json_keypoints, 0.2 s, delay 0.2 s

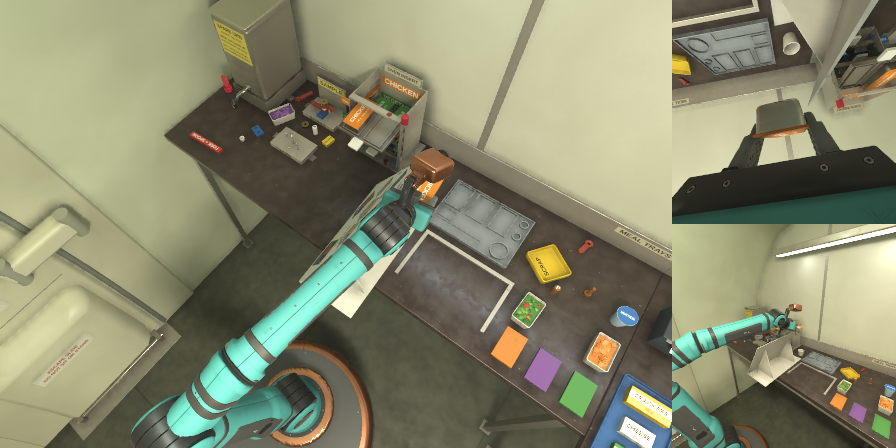R 607 -152 1192, 83 -9 -55, 10 100 -1, 56. Base. Camera 76 -260 2041, 39 27 -88, 46 -88 -6
{"arm": {"points": [507.7, -141.9, 1258.4, 603.4, -189.9, 1192.3, 610.9, -114.5, 1191.8]}, "base": [0.0, 0.0, 0.000]}

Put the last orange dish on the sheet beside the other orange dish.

{"arm": {"points": [564.2, -18.2, 1261.2, 660.6, -69.4, 1199.6, 671.3, 1.8, 1199.2]}}
